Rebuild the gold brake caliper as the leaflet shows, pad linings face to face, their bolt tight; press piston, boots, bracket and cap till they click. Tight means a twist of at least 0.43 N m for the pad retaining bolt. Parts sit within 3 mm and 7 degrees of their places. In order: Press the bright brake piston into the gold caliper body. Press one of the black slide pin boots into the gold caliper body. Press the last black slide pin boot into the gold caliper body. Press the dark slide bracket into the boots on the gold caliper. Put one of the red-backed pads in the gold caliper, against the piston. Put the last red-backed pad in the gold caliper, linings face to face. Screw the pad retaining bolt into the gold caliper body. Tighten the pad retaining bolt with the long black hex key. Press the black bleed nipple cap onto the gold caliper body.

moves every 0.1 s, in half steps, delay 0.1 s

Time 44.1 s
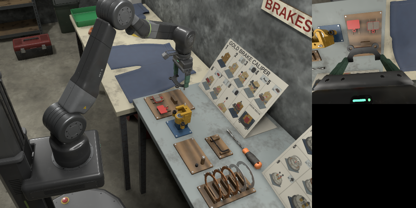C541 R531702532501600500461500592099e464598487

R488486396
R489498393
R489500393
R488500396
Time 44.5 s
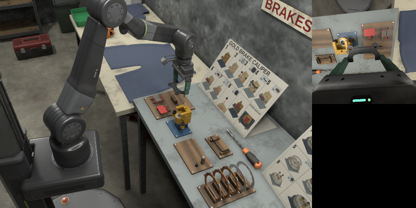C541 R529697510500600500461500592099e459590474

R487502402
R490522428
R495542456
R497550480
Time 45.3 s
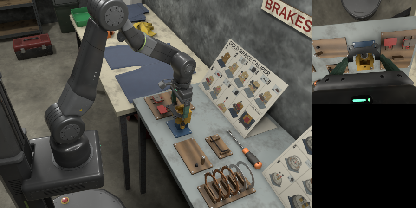C541 R527710488500600500461500592099e462589467

R498502499
R498498499
hold
hold
R498508500
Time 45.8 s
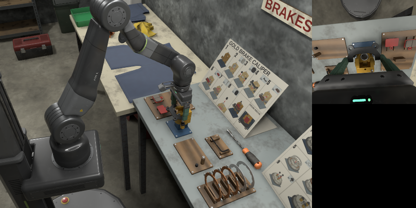C541 R527712488500600500461500592099e463590468

R498518500
R500524500
R500524498
R498522499
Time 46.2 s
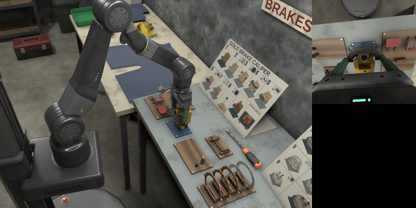C541 R527716488500600500461500592099e465591469

R498518499
R498516499
R498518499500500502500
R498524499
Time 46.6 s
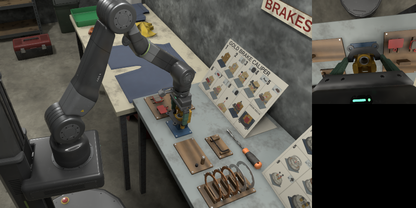C541 R527720488500600500461500592099e467593471

R498528499
R498530499
hold
hold
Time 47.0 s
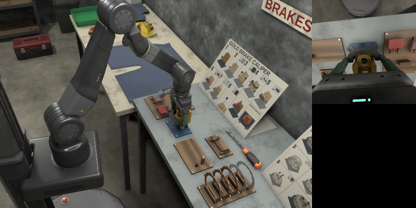C541 R528721488501600500461500592099e468593471

R498514499500500502511
R498502499
R498498499
hold
hold
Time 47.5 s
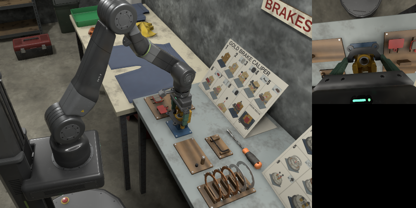C541 R528721488500600500461500592099e468593471

hold
hold
hold
R498476499
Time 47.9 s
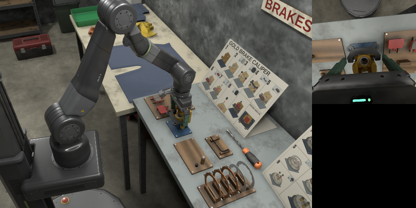C541 R527721488500600500461500592110e468593471

R496452501500500500461
R489434513
R479432532
R463456557
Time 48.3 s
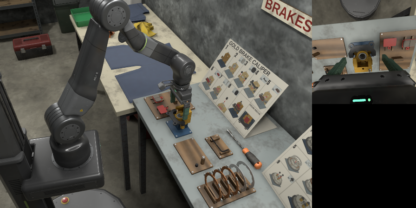C541 R526710490500600500461500592104e462590468

R450486579
R446498588
R446498586
R446498586
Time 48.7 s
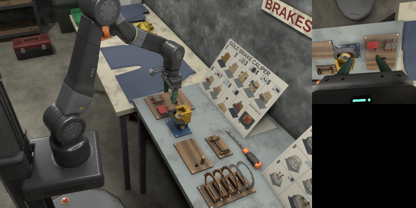C541 R516706508500600500461500592071e455588473

R446500586
R447504584
R451510576
R461526557
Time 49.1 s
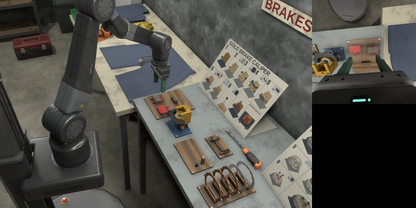C541 R504707527500600500461500592071e449589480

R474546537
R488558518
R497562503
R499556496
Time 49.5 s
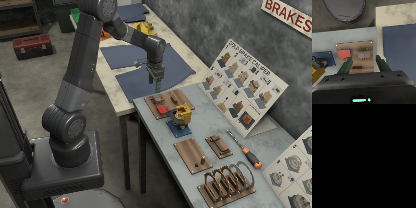C541 R500718534500600500461500592071e450593489

R499548496
R498536499
R498526499
R500514498
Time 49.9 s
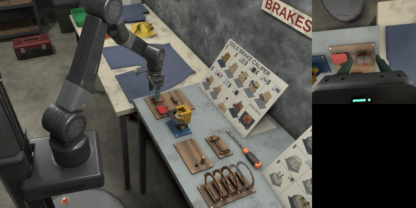C541 R500727534500600500461500592071e454598495

hold
hold
hold
hold
R501508498500498498500
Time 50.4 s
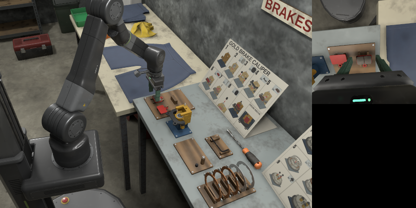C541 R500729534500600500461500592071e455599496

R501518498
R501526498
R499528496
R499518496
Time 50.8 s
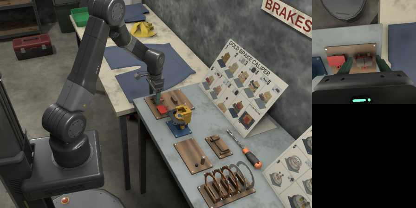C541 R500733534500600500460500592071e456601498

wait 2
R500498498500500500460
R500498498500500500460
R498498499500500500460
hold
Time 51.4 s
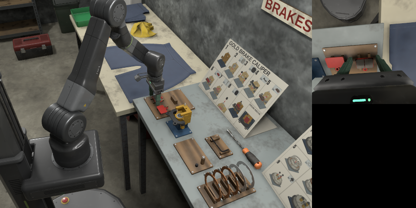C541 R500735534500600500460500592071e457602499

R500498498500500500460
R500498498502500500490
R500498498502500500490
R497498497500500500490
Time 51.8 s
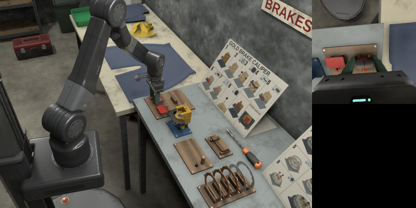C541 R500735534500600500460500592055e457602499

hold
R500498498
hold
hold
hold
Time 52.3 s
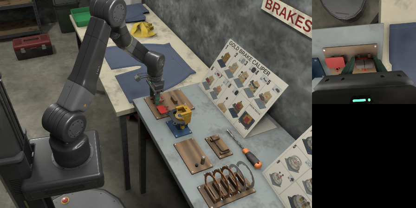C541 R500735534500600500460500592055e457602499

R498474499
R499448494
R500430477
R505428453
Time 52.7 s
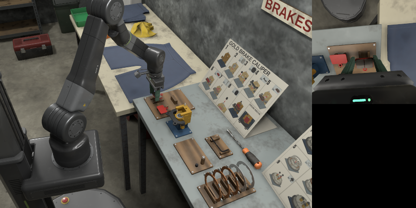C541 R500728533500600500460500592055e455599496

R507450424
R510476401
R512488392
R511490390
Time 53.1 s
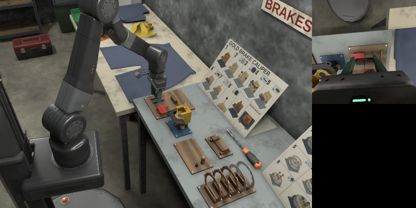C541 R502719516500600501460500592055e452591483

R511490390
R511488390
R512488394
R513492404
